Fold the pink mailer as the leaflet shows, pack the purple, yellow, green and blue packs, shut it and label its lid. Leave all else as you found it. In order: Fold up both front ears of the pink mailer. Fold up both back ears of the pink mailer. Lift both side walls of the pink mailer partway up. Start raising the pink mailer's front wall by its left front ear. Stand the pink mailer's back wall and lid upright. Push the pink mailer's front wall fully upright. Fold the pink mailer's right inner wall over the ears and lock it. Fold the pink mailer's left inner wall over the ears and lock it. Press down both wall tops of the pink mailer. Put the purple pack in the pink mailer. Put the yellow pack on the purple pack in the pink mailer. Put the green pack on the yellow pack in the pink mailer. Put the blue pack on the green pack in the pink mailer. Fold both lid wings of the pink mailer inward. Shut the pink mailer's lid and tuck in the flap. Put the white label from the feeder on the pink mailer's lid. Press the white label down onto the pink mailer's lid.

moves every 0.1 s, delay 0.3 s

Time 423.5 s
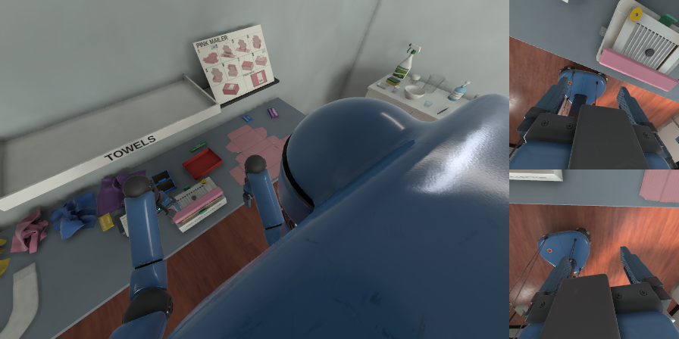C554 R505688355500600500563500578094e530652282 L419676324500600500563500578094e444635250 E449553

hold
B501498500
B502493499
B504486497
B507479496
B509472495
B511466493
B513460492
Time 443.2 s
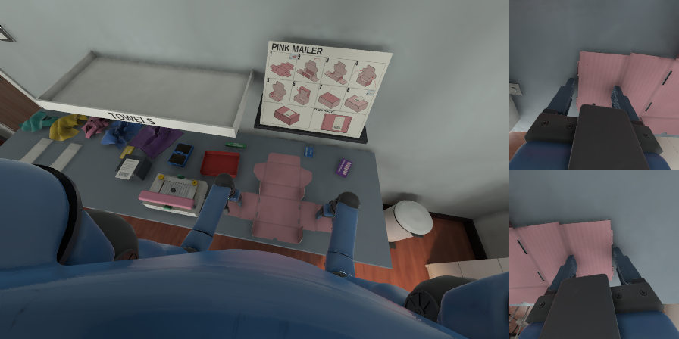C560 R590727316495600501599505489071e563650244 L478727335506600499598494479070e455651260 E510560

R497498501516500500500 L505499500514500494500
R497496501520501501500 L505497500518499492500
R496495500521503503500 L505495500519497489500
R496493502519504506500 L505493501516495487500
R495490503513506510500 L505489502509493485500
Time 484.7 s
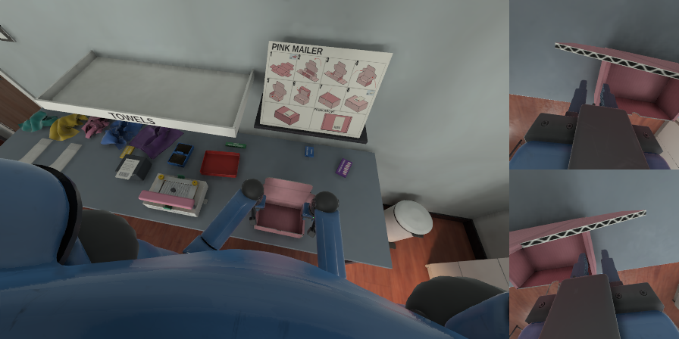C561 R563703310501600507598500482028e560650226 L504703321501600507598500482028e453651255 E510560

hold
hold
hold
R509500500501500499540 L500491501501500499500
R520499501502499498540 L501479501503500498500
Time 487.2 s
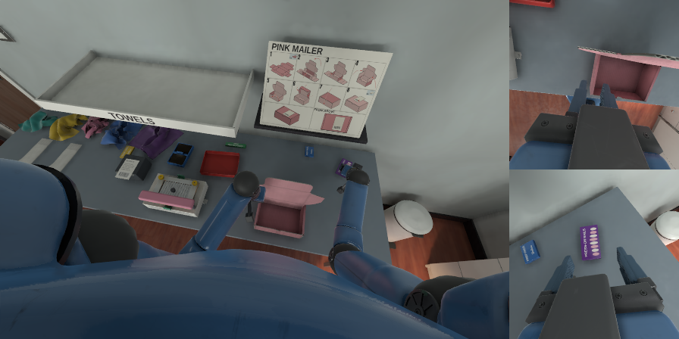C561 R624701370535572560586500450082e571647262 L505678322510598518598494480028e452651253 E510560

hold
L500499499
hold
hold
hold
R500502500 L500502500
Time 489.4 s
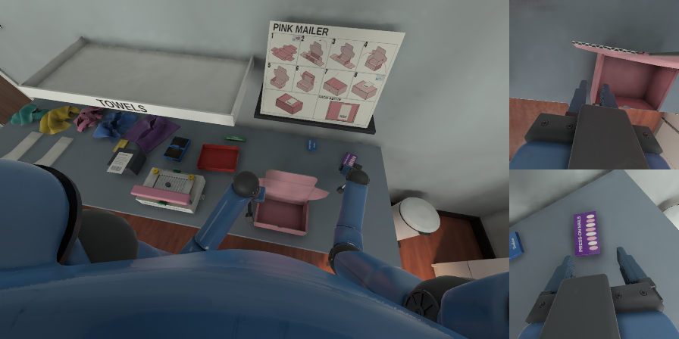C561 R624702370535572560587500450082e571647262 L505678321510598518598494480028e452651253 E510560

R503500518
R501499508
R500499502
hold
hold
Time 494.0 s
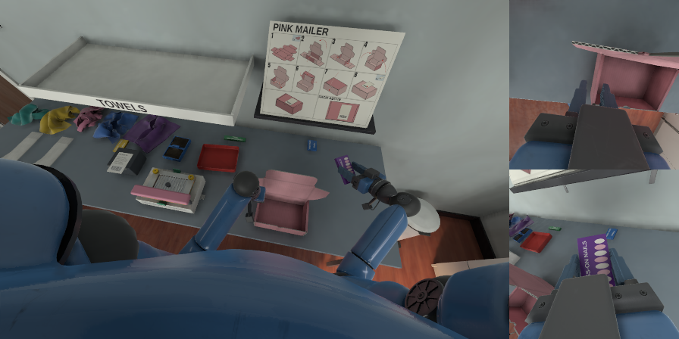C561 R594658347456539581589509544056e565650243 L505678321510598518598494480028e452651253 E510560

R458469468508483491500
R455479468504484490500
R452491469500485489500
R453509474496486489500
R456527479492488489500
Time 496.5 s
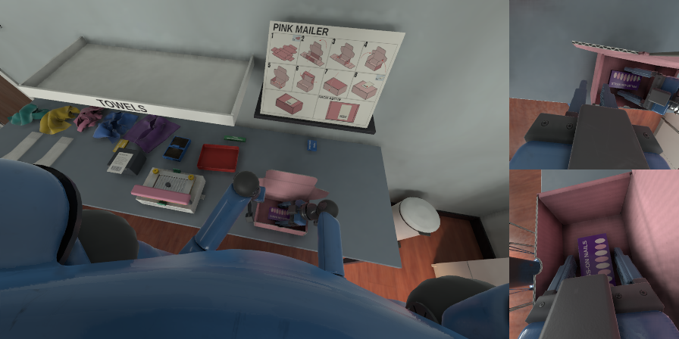C561 R531709314432572513518500598072e559650229 L505678321510598518598494480028e452651253 E510560

hold
hold
hold
R500499499
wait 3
R500494500500499500500 L498499491500500500540
R500487500 L496499482500500500540
R501475499502497499500 L495500471500500500540
R501464494505494498500 L494500464500500500540
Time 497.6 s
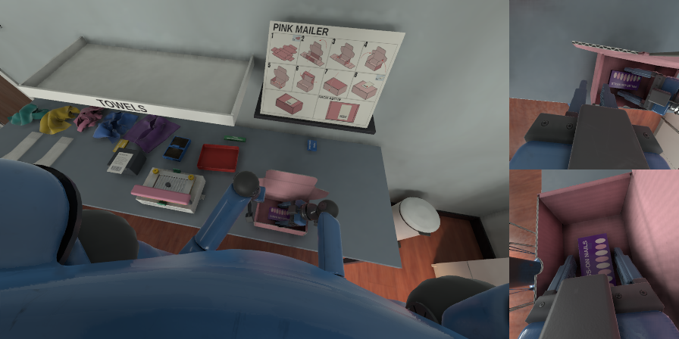C561 R531708314432572513518500598072e559650229 L505678321510598518598494480028e452651253 E510560

R499459485508489498500 L494500469500500500540
R497460474509484498500 L496500479500500500536
R495467465509480498500 L498500490
R493476460508478498500
R494484467505481498500
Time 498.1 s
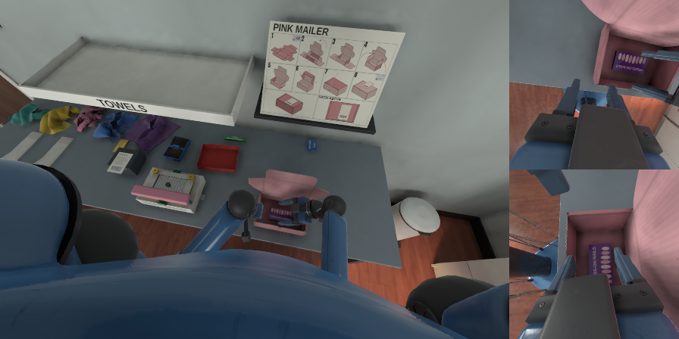C560 R532691310432573510505491599072e559650226 L502678306510598519598494480059e442649245 E510560

R496490478503487499500
R498495489501493500500
R499499496
hold
hold
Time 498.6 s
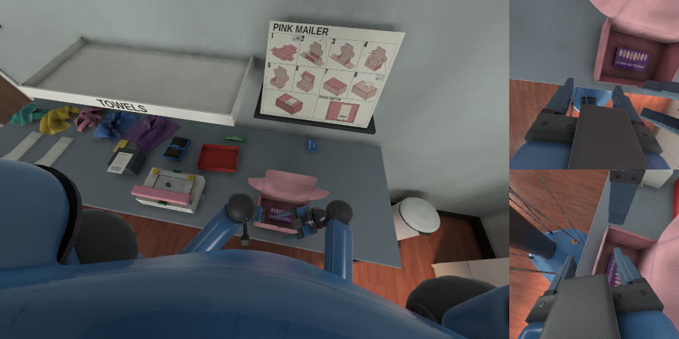C561 R529681294434575498474480594072e558648217 L502678304510598519598494480073e440649244 E510560

hold
B499504494
B498512483
B496521471
B495528460
B495535451
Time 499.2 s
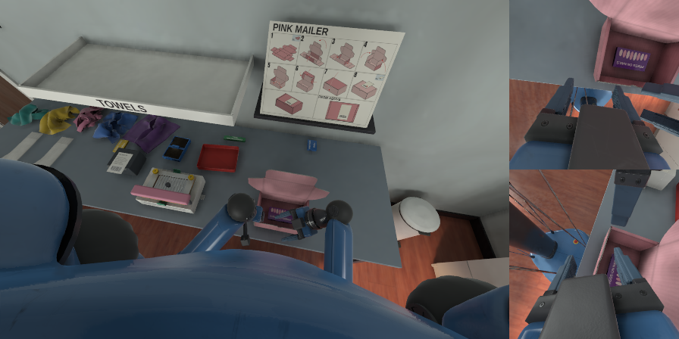C561 R529681293434575497473480594072e557648217 L501678304510598518598494480073e439649244 E510560

B495540443
B494544436
B494547431
B494550429
B494550429
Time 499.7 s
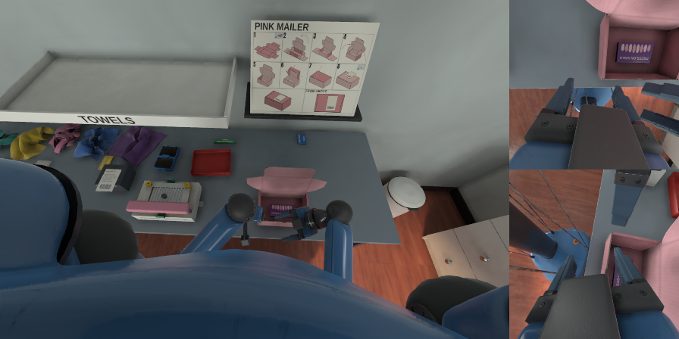C560 R529681293434575497473480594072e558648217 L502678304510598519598494480073e440649244 E510560

B494548430
B494546433
B494542439
B495537446
B495531455
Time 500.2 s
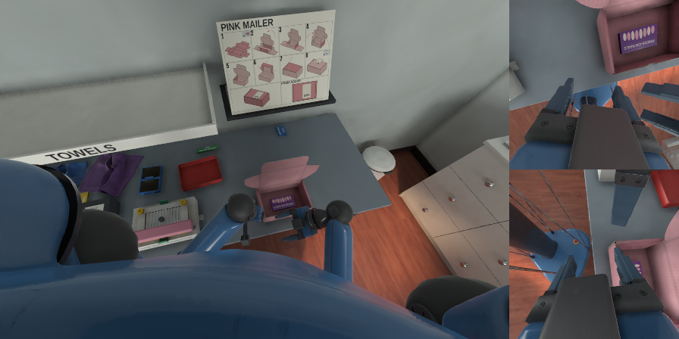C560 R529681293434575497473480594072e558648217 L502678304510598519598494480073e440649244 E510560

B496524465
B497516477
B499508488
hold
hold
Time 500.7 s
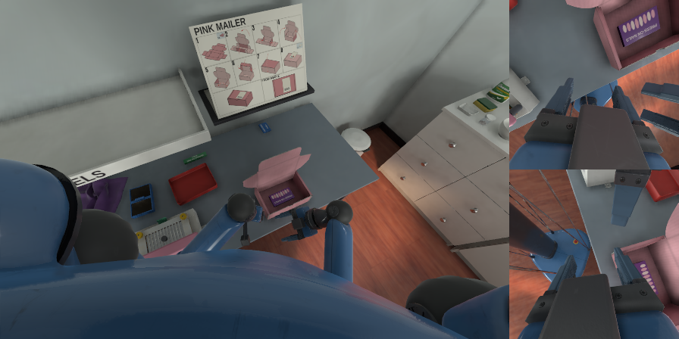C561 R530681293434575497473480594072e558648217 L502678304510598519598494480073e441649244 E510560

hold
hold
hold
hold
hold
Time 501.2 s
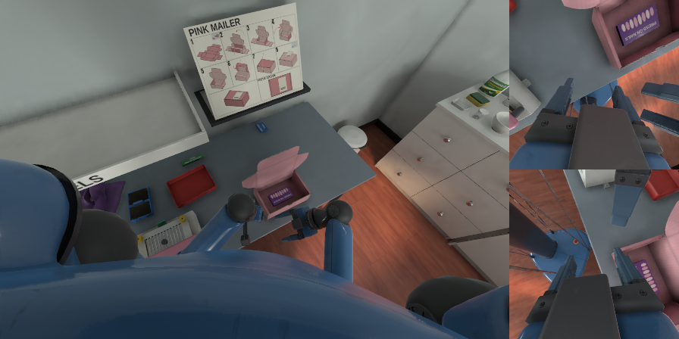C561 R529681293433575497473480594072e557648216 L501678304510598518598494480073e439649243 E510560

hold
L499501501500499501494
L490505503500496503500
L479510507499493506500
L462516512499489509500
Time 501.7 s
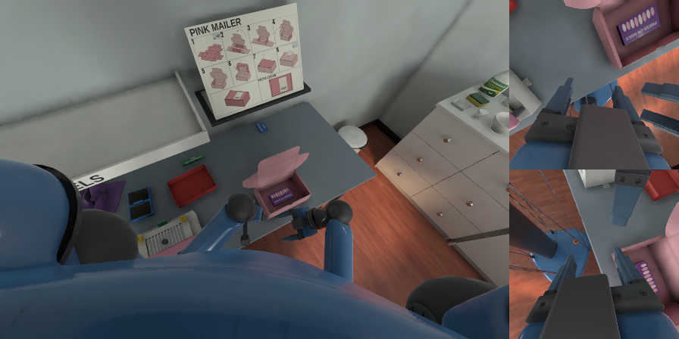C561 R529681293434575497473480594072e558648217 L502678304510598519598494480073e440649244 E510560

L449518518500486511500
L442515520500486511500
L439511521500487510500
L439507520501489509500
L439504520501490508500
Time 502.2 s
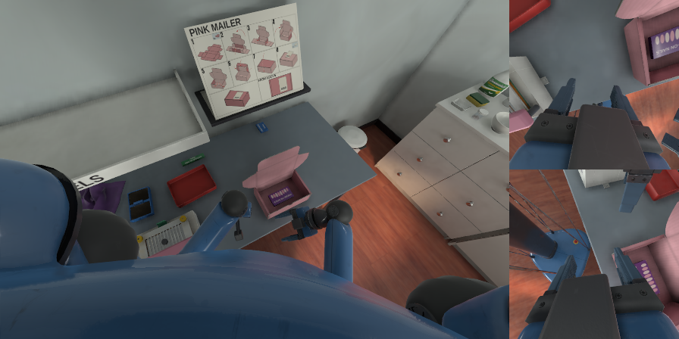C561 R529681293434575497473480594072e558648217 L486685310494598518600506497067e441648239 E510560

L438502520501491507500
L438500519502492506500
L438499518502492506500
L438498517502493505500
L437497516502494505500
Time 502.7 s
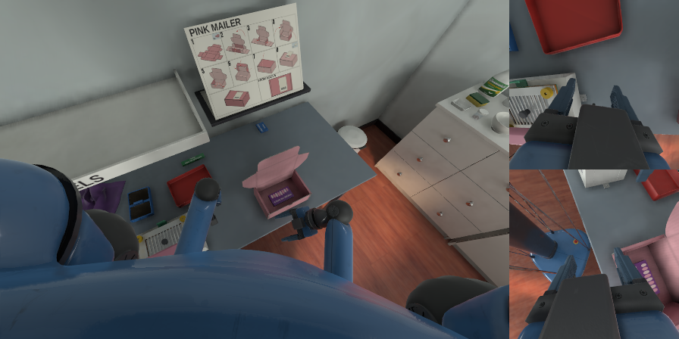C561 R529681293434575497473480594072e558648217 L452689320477596514596521517067e450648235 E510560

L437497515502494504500
L437496513503495503500
L436496511503495503500
L436496509503495503500
L436496507503496503500
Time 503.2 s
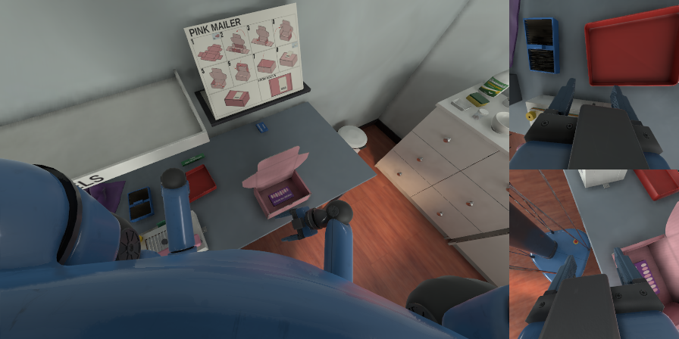C561 R529681293434575497473480594072e558648217 L418688329468594514591527531067e457650245 E510560

L437496504504496502500
L437496501504496501500
L436496497504497500500
L437497493505498500500
L438498489505498500500
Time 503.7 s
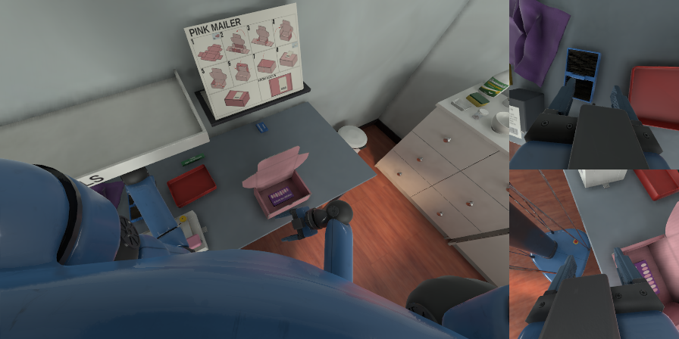C561 R529681293434575497473480594072e558648217 L383687333463592516587528540067e451650261 E510560

L440499484505498499500
L442501478506499499500
L445502473506500498500
L449504466506500497500
L454506461506500497500
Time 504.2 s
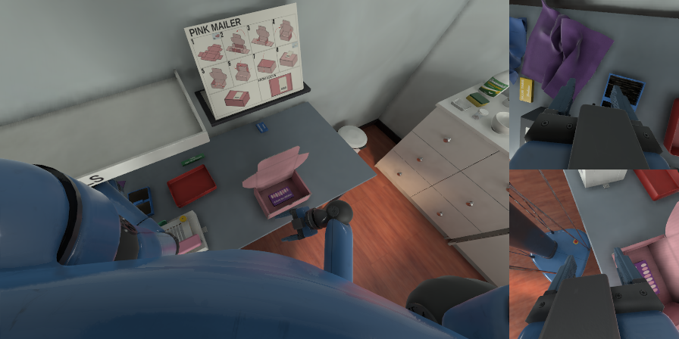C561 R529681293434575497473480594072e558648217 L349686327464591522586523546067e435647270 E510560

L460508456506501497500
L466509452507501497500
L471510449507501497500
L476511447506502496500
L483511450505502496500
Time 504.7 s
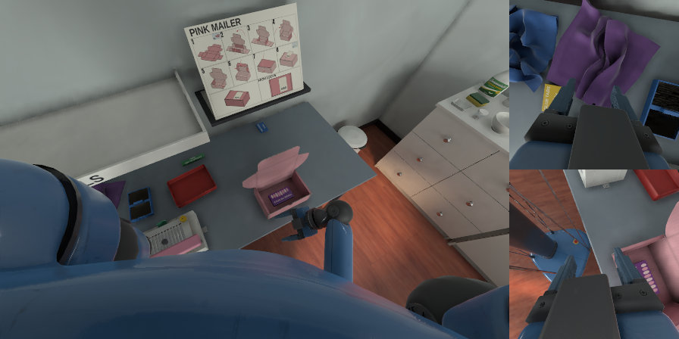C561 R529681293434575497473480594072e558648217 L322689307469589533587512548067e417642267 E510560

L488510457504501497500
L493507473
L497503488501500499500
L500500497
hold
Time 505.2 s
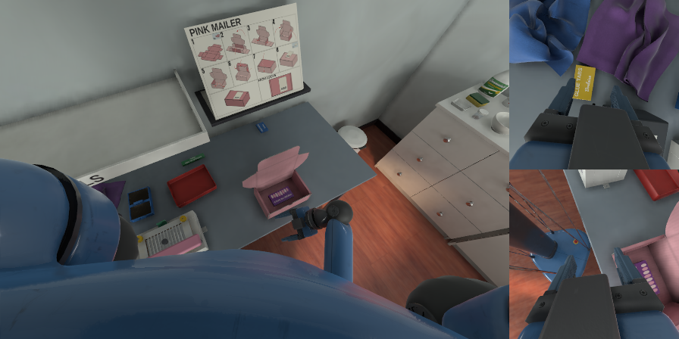C561 R529681293434575497473480594072e558648217 L310696280477587544589501546067e403635256 E510560

L500500500
hold
hold
L498503501
L495508503500499500500
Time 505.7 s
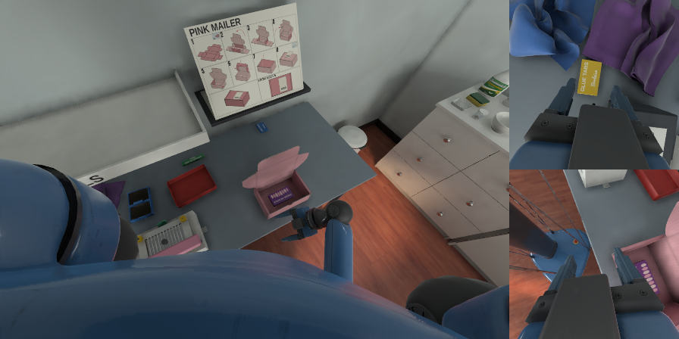C561 R529681293434575497473480594072e558648216 L309696277477587545589500546067e402634254 E510560

L492515506
L491521508500499500500
L491522509
L493520510500499501500
L496514507
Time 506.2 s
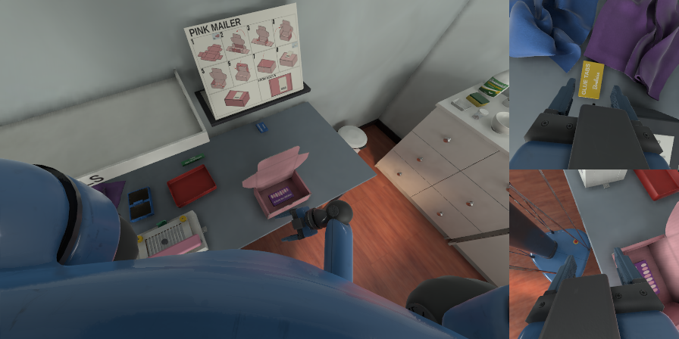C561 R529681293434575497473480594072e558648217 L307700278477587545589500547067e398632255 E510560

L499508504499500500478
hold
L500500500500500500500
hold
hold
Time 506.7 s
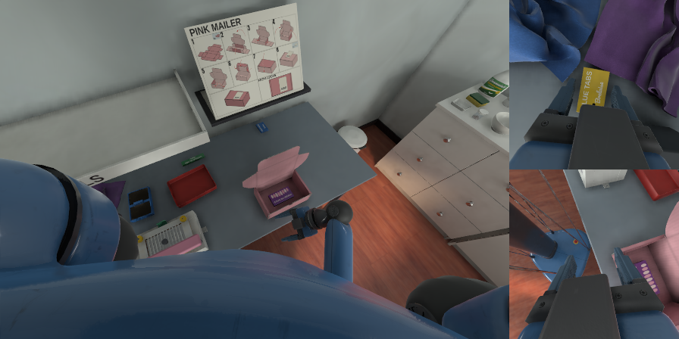C561 R529681293434575497473480594072e558648217 L304710282476587544588500547067e390624256 E510560

hold
L500499500
L502494498
L503489495
L505483491
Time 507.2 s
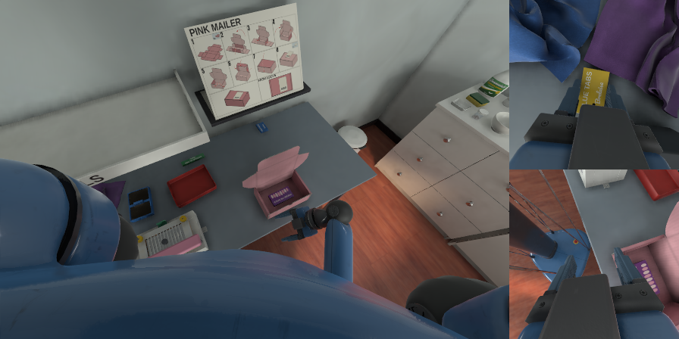C561 R529681293434575497473480594072e558648217 L304710282476587544588500548048e390624256 E510560

L505479489
L505483491
L503490495
hold
hold
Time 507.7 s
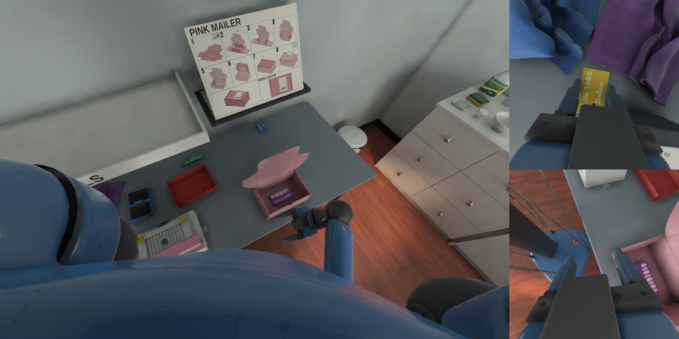C561 R529681293434575497473480594072e558648217 L306702278476587544588500548048e397630255 E510560

hold
hold
L501493509500499501500
L503486520500499503500
L505479534499499505500
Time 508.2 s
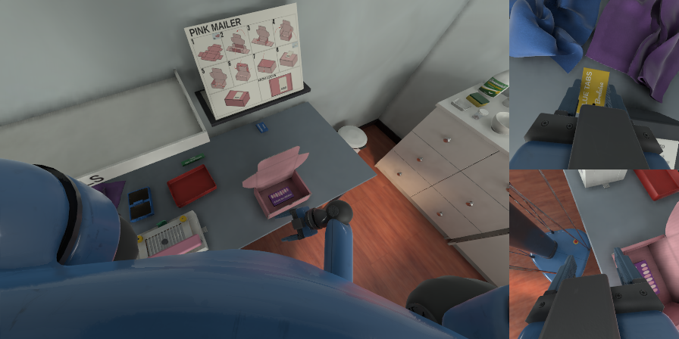C561 R529681293434575497473480594072e558648217 L307700278476587544588500548048e399631254 E510560

L508474546499498506500
L512474552498498507500
L516477554498499508500
L520482554498500508500
L524487553497500507500
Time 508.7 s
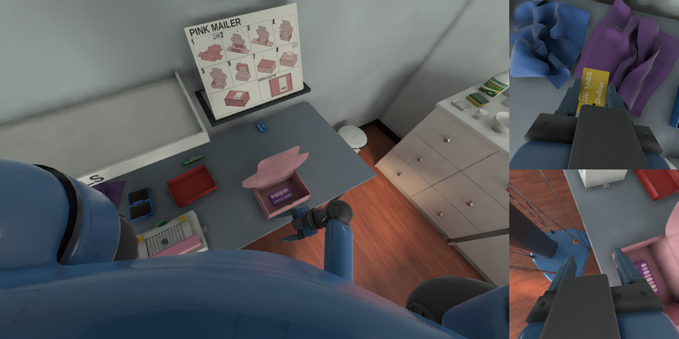C561 R529681293434575497473480594072e558648217 L309690295468585542586508550048e406637260 E510560

L529493552496501507500
L534498549496502507500
L539502545495503506500
L544506540494503505500
L549508532494505505500
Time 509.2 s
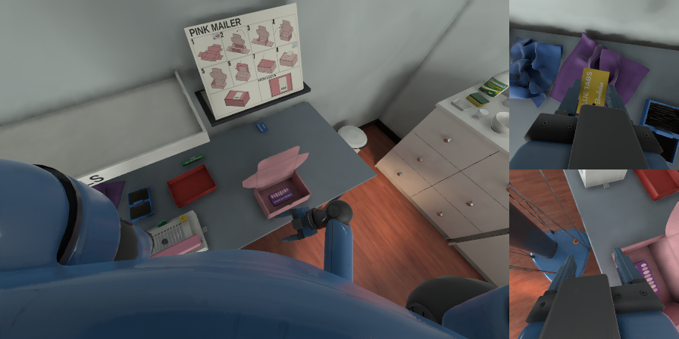C561 R529681293434575497473480594072e558648217 L323683324456582536584524548048e420643270 E510560

L554509525494506504500
L557509518494507503500
L559508511494508502500
L561505504493509501500
L562502498493509500500
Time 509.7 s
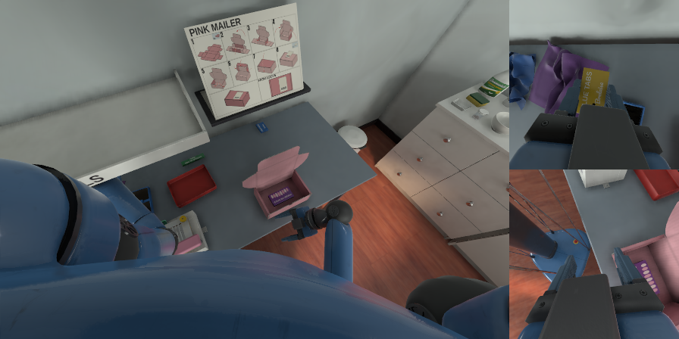C561 R529681293434575497473481594072e558648217 L349687343451582530585537538048e435647272 E510560

L562500493494509499500
L562497489494510498500
L561494487495510497500
L561492485495510497500
L560491483495511497500
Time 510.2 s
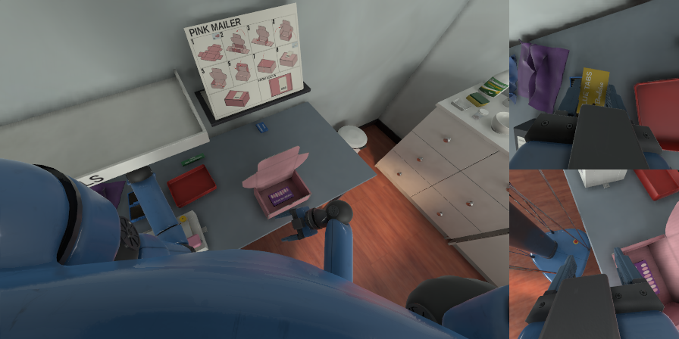C561 R529681293434575497473481594072e558648217 L384688343455585528589541518048e451650261 E510560

L560489483495511496500
L560488483496511495500
L560487482496512495500
L559486483497512495500
L560486484497512495500
